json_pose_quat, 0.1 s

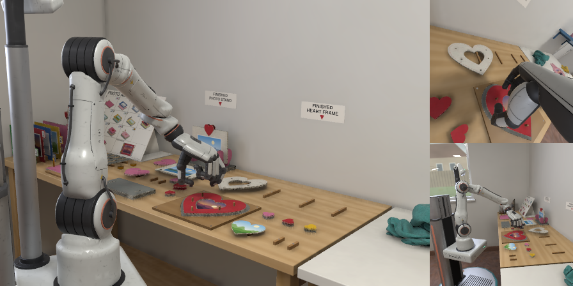R 478 280 828, 5 3 -100, 91 -41 3, 30, tips 23 31 156, 23 103 158, 9 62 105, -14 57 94, -31 56 84. Base. Camera -134 -1130 1310, 41 89 -21, 91 -42 1
{"arm": {"position": [0.478, 0.280, 0.828], "rotation": [0.000, -0.840, -0.542, -0.030], "gripper": 0.030, "thumb": [0.023, 0.031, 0.156], "index": [0.023, 0.103, 0.158], "middle": [0.009, 0.062, 0.105], "ring": [-0.014, 0.057, 0.094], "little": [-0.031, 0.056, 0.084]}, "base": [0.000, 0.000, 0.000]}

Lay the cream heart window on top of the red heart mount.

{"arm": {"position": [0.515, 0.312, 0.829], "rotation": [-0.011, -0.840, -0.542, -0.023], "thumb": [0.023, 0.032, 0.156], "ring": [-0.014, 0.057, 0.093], "little": [-0.030, 0.056, 0.084]}}
